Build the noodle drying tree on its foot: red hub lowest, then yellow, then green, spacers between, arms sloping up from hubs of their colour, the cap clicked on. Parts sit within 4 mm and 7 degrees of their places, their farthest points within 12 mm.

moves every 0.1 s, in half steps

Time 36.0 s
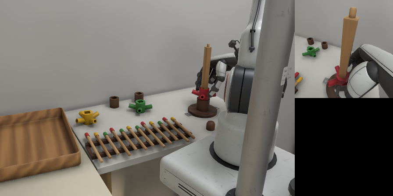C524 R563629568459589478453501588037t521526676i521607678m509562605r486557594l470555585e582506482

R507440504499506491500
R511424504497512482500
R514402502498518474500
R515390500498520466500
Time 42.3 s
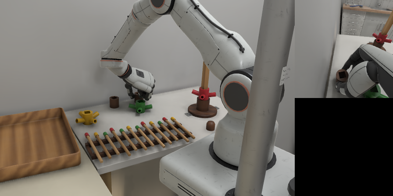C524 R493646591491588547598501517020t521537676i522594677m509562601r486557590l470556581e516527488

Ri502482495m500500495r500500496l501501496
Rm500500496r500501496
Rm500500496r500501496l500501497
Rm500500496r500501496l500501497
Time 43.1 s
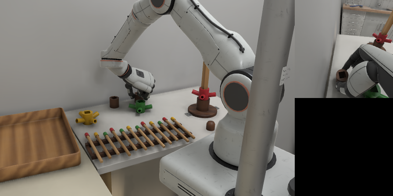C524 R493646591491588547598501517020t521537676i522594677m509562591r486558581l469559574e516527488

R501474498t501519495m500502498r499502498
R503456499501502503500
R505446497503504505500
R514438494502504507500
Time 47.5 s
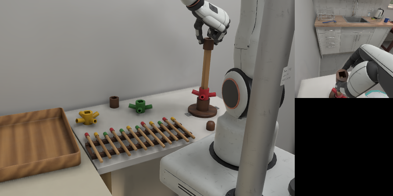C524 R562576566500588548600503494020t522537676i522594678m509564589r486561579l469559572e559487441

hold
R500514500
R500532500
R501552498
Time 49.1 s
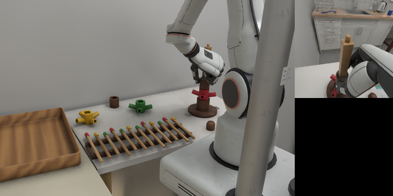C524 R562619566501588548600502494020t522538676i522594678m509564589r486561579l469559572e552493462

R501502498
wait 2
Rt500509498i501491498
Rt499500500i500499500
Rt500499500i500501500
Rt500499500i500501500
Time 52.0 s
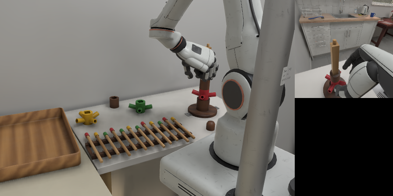C524 R553611558515586549597497475037t522526676i521607678m509562605r486558593l470556584e547493460

R392512469494500498500
R385516473492494500500
R384516477493490502500
R383516479494488505500
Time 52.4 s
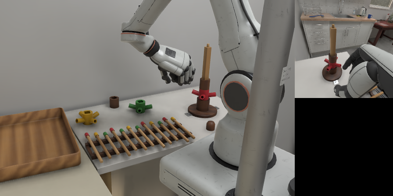C524 R529614552515588545597495478037t522526676i521607678m509562605r486558593l470556584e536497463

R381518480494490505500
R383518480496490505500
R383518480498490508500
R383518480498490508500
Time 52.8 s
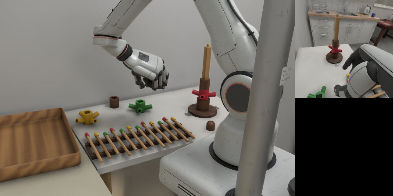C524 R503617547510589544599496484037t522526676i521607678m509562605r486558593l470556584e524503464

R382518482500490506500
R383520480500490506500
R383518480500492508500
R383518480501492509500
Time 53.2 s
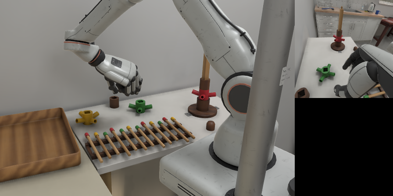C524 R477622543505590544599500490037t522526676i521607678m509562605r486558593l470556584e512511465

R384518481501492509500
R393518481501494509500
R402518484504494508500
R416516487503494505500
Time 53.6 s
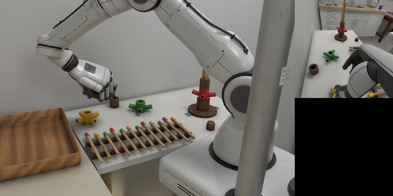C524 R453625539500589546600504493037t522526676i521607678m509562605r486558593l470556584e500522464

R436512489502494501500
R458510493503494497500
R474516496503494497500
R490524499501496498500
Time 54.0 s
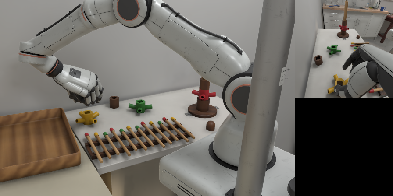C524 R442629537501588547600501497037t522526676i521607678m509562605r486558593l470556584e493531463

R500528500
R502526501
R502518501
hold
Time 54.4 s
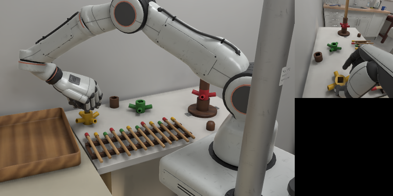C524 R441634538501588547600501497037t522526676i521607678m509562605r486558593l470556584e491534464

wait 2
R503498499
hold
R504498501
hold
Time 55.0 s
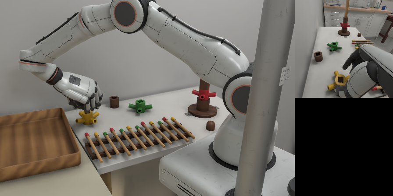C524 R442635538500588547600501497037t522526676i521607678m509562605r486558593l470556584e491534464

hold
hold
R504512501
R506528502
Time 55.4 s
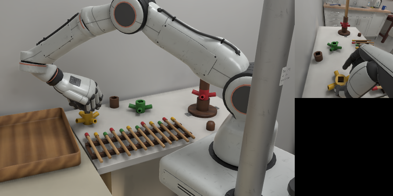C524 R442637538500588547600501497037t522526676i521607678m509562605r486558593l470556584e491535464

R506538502501500498500
R504536501
R503530499
R504522499
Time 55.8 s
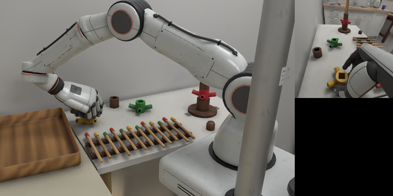C524 R442644538501588548600500497037t522526676i521607678m509562605r486558593l470556584e489539465

R503510499
hold
R502498501
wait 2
R503498499
Rt500505500i500496500
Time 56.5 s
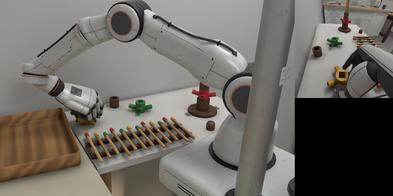C524 R442645538501588547600500497037t522526676i521607678m509562605r486558593l470556584e489540465

hold
Rt500505500i500496500
Rt500504500i500496500
Rt500504500i500496500
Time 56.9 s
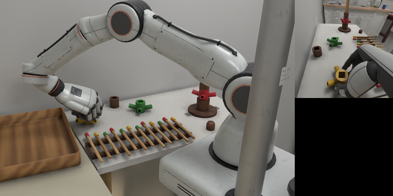C524 R442645538501588547600500497029t522532676i522603678m509562605r486558593l470556584e489540465

Ri500496500
Rt500503500i500496500
Rt500503500i500496500
Rt500504500i500496500
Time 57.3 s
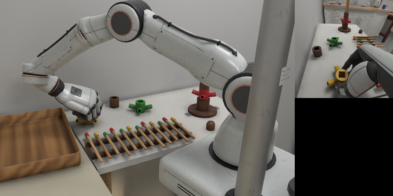C524 R442645538501588547600500497023t522535677i522598678m509562605r486558593l470556584e489540465

Rt500504500i499496500
Rt499499500i499500500
Rt500506498i500493498m500500499r500500499l500500499
Rt501514496i502486496m500500495r500500496l500500496
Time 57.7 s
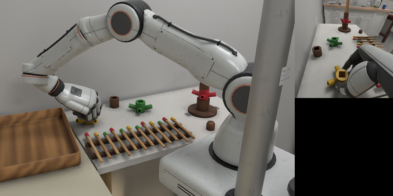C524 R442645538501588547600500497021t521536676i521597678m509562605r486558593l470556584e489540465

Rt502520495i503481495l501501496
Rm500500495r500500496l501501496
Rm500500495r500500496l501501496
Rr500500496
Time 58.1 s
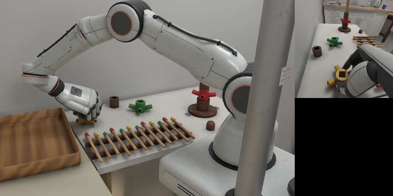C524 R442645538501588547600500497019t522538676i522595678m509562599r486558588l470557579e489540465

Rm500500496r500501496l500501497
Rm500500496r500501496l500501497
hold
Rm500500496r499501496l500501497
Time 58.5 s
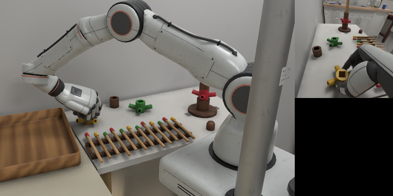C524 R442645538501588547600500497019t522538676i522595678m509562593r486558583l470558575e489540465

hold
R503488499m500501497r499501497l500501498
R503472499m500502498r500502498
R504458501499500502500
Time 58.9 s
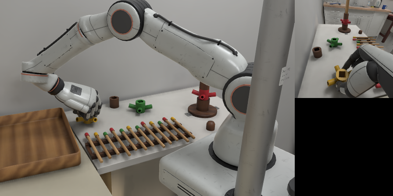C524 R442643538501588547600500497020t522538676i522595678m509563590r486559580l469559573e489539465

R508452502499498504500
R522448505498496506500
R543442509496494505500
R567438514493494502500
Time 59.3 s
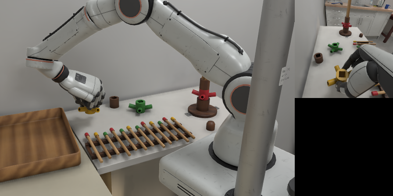C524 R446632539496589546600504500020t522538676i522595678m509564589r486560579l469559572e496526464

R588434521492494498500
R600430522495494494500
R606428522496494492500
R608430523496494492500
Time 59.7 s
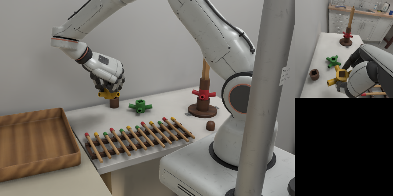C524 R467618544496591542600502506020t522538676i522595678m509564589r486560579l469559572e512509462

R609432525498494493500
R609432525500496492500
R610432524500498492500
R609434525502498494500
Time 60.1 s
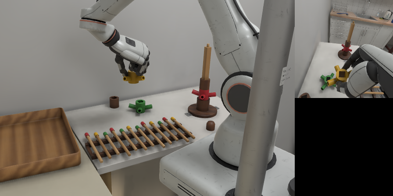C524 R490603549497591541599498511020t522538676i522595678m509564589r486560579l469559572e529497457

R609434525502498494500
R612432524504498495500
R608434523
R610432524505500497500
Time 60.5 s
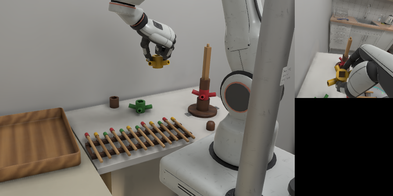C524 R514589554497591542599497514020t522538676i522595678m509564589r486560579l469559572e545490449

R611432526506500495500
R611432526506500495500
R607434525506500495500
R604438524508500496500
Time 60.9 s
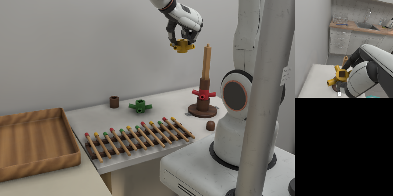C524 R538575560498589545599495515020t522538676i522595678m509564589r486560579l469559572e557487439

R600442522
R588452519505500497500
R572462516503498499500
R555472511501498503500
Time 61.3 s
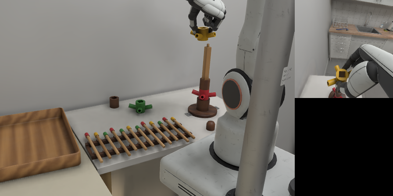C524 R557565564497588547598494517020t522538676i522595678m509564589r486560579l469559572e562486431

R537480509502500507500
R520496504502502507500
R508514502501502504500
R502524501
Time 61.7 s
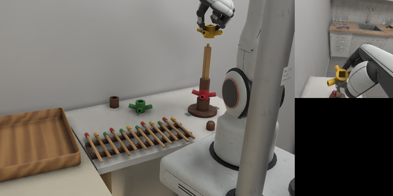C524 R562564565492588547599499517020t522538676i522595678m509564589r486560579l469559572e563486429

R500526500
R501520498
R501510498
hold
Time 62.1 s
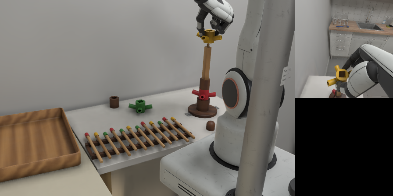C524 R562568565493588547599499516020t522538676i522595678m509564589r486560579l469559572e563486430

hold
hold
hold
R498498499
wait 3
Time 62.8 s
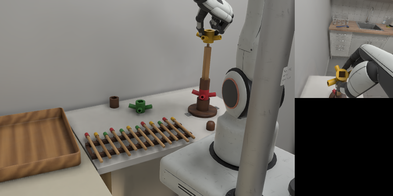C524 R562568565493588547599499516020t522538676i522595678m509564589r486560579l469559572e562486430

R504510501499498502500
R505522504499496502500
R504522501
R500512500
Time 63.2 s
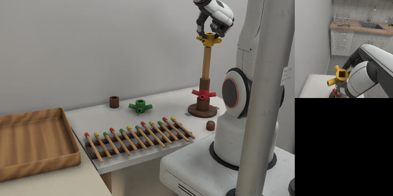C524 R562572566491588547598500518020t522538676i522595678m509564589r486560579l469559572e562486431

R501510498
R501510498
R500512500
R500512500
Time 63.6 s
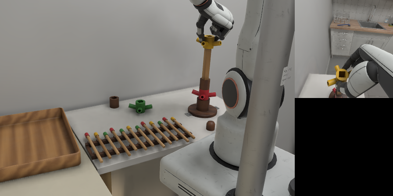C524 R562574566491588547598500518020t522538676i522595678m509564589r486560579l469559572e562486432

R501508498
hold
hold
hold
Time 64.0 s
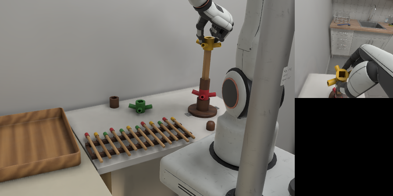C524 R562575566491588547598500518020t522538676i522595678m509564589r486560579l469559572e562486432

R500514500
R500530500
R500550500
R501560498
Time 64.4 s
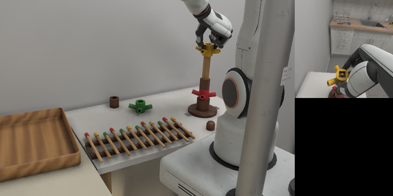C524 R562583566491588547598500518020t522538676i522595678m509564589r486560579l469559572e561486435

R501570498
R501572498
R501570498
R501560498
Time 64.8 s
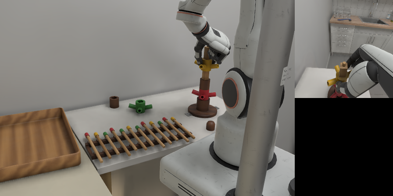C524 R562599566491588547598500518020t522538676i522595678m509564589r486560579l469559572e559487443

R501548498
R501536498
R501526498
R501516498
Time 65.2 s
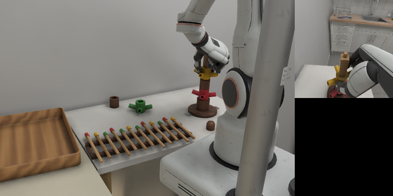C524 R562607566491588547598500518020t522538676i522595678m509564589r486560579l469559572e557488448

R501508498
hold
hold
Rt502514497i501487497
Rt500505499i500495499
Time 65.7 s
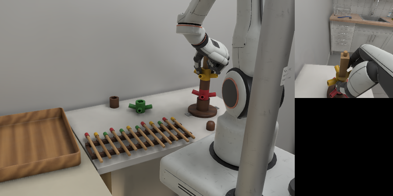C524 R562607566491588547598500518020t522538676i522595678m509564589r486560579l469559572e557488449

Rt500499500i500501500
Rt500499500
Rt500498500i501502500
Rt500498500i500502500
Rt500494500i500506500m500499502r500499502l500499502
Rt500491500i500508500m500499508r500496504l500499504
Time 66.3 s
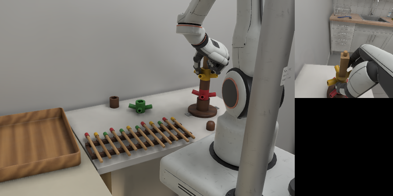C524 R562607566491588547598500518026t522534676i522600678m509564590r486560580l469559573e557488449

Ri500507500m500497510r500498509l500498504
Ri499504500m500498510r500499506l501498508
Rm500500508r500500504
Rr500500503l500500504
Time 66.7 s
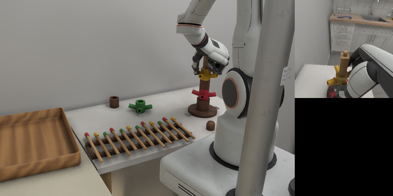C524 R562607566491588547598500518036t522527676i522606678m509561602r486558588l469556581e557488449

Rm500501503r500500503l501500502
Rr500500503l501500502
Rr500500503
Rr500500503l500499502
R501496498m500500501
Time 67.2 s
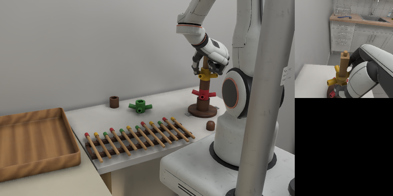C524 R562607566491588547598500518036t522526676i521607678m509562605r486557593l470556584e557488449

R501482496
R502466494l501500500
R501448490502496492500
R501434490503494484500
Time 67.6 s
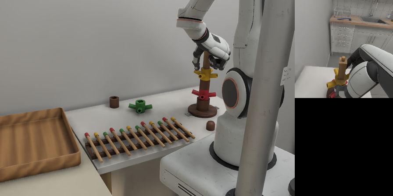C524 R563601565493588547598498519036t522526676i521607678m509562606r486557594l470556585e559487444

R497428497501488475500
R494430506502484467500
R489442515500480465500
R481454521498478466500
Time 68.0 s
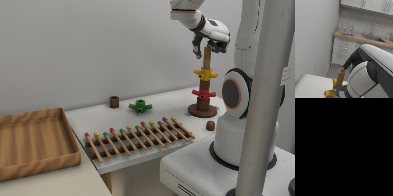C524 R562586566507587548592476530037t522526676i521607678m509562606r486557594l470556585e559487438

R474470523497478470500
R466480523496480474500
R456494520496482480500
R440506519496484486500
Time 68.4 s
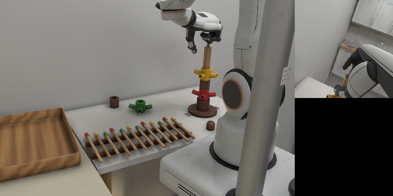C524 R555581571517587547580460545037t522526676i521607678m509562606r486557594l470556585e557487442

R419522517497490495500
R404536514499496504500
R398548510498502512500
R398552506500506519500
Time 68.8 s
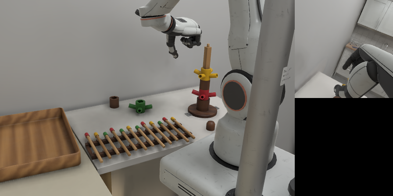C524 R535589574515588545579462548037t522526676i521607678m509562606r486557594l470556585e548490452

R398554504501508523500
R396554504501508523500
R396554505501508523500
R396554504501510525500
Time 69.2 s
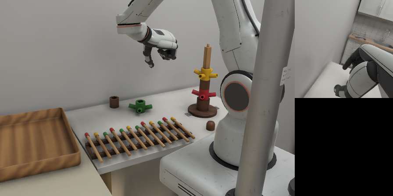C524 R511601575504589546587474542037t522526676i521607678m509562606r486557594l470556585e536496462

R398554504501512525500
R400554505501510525500
R398556504501510525500
R401554503501512523500
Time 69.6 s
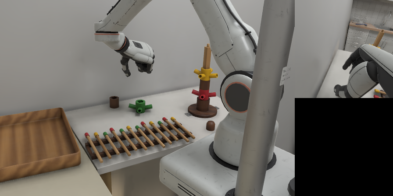C524 R488613576493588547594490533037t522526676i521607678m509562606r486557594l470556585e523506470

R409550503500512521500
R417548504500510519500
R434544503498506512500
R453542502496504505500
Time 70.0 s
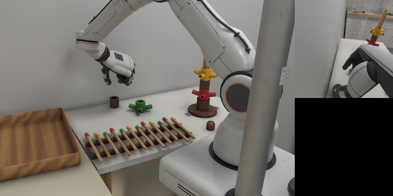C524 R469625577487587548597501524037t522526676i521607678m509562606r486557594l470556585e512518475

R474542502497502501500
R491542503499500497500
R500534500
R503524499
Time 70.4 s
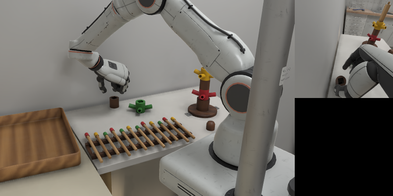C524 R465634577489588546597500523037t522526676i521607678m509562606r486557594l470556585e507525478

R503512499
hold
hold
hold
hold
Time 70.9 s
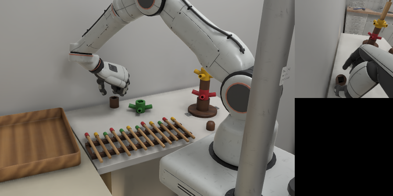C524 R465636577489588546597500523037t522526676i521607678m509562606r486557594l470556585e507526478

hold
R504498501
hold
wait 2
R504512499
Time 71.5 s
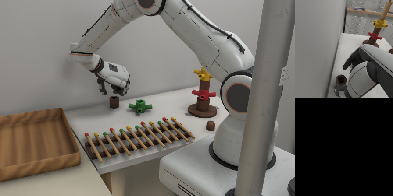C524 R465636577488588546597500523037t522526676i521607678m509562606r486557594l470556585e507526478

R506528500498502499500
R504536499
R502534501
R503530499
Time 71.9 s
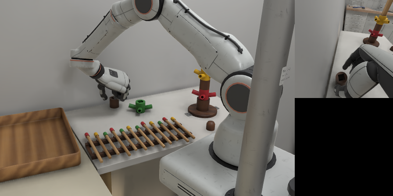C524 R466643578489588546597500522037t522526676i521607678m509562606r486557594l470556585e505530480

R503524499
hold
hold
R503498499
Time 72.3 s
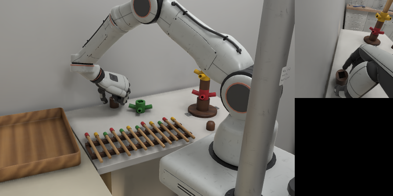C524 R466646577489588546597500522037t522526676i521607678m509562606r486557594l470556585e504531481

hold
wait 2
Rt500505500i500496500
hold
Ri500496500
